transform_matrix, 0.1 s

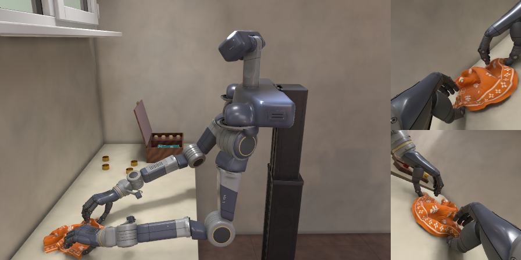R 645 100 829, 38 41 -83, 56 61 56, 39, tips 16 21 125, 21 74 125, 4 74 125, -12 75 122, -28 77 109. L 626 262 830, 55 -11 -83, -81 17 -56, 40, tips 15 -20 125, 21 -74 125, 4 -74 125, -12 -75 122, -27 -76 110. Base. Camera 116 1115 1542, 10 -95 -29, -99 -11 0
right matrix: -0.737 0.557 0.383 0.645 0.676 0.611 0.412 0.100 -0.004 0.563 -0.827 0.829; gripper: 0.039; thumb: 0.016 0.021 0.125; index: 0.021 0.074 0.125; middle: 0.004 0.074 0.125; ring: -0.012 0.075 0.122; little: -0.028 0.077 0.109
left matrix: -0.201 -0.808 0.553 0.626 -0.980 0.166 -0.115 0.262 0.001 -0.565 -0.825 0.830; gripper: 0.040; thumb: 0.015 -0.020 0.125; index: 0.021 -0.074 0.125; middle: 0.004 -0.074 0.125; ring: -0.012 -0.075 0.122; little: -0.027 -0.076 0.110
base: 0.000 0.000 0.000

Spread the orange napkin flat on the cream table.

right matrix: -0.719 0.582 0.381 0.645 0.695 0.603 0.391 0.099 -0.002 0.546 -0.838 0.828; gripper: 0.043; thumb: 0.015 0.016 0.125; middle: 0.004 0.075 0.125
left matrix: -0.201 -0.818 0.539 0.625 -0.980 0.169 -0.110 0.263 -0.001 -0.550 -0.835 0.829; gripper: 0.041; thumb: 0.015 -0.019 0.124; middle: 0.004 -0.075 0.125
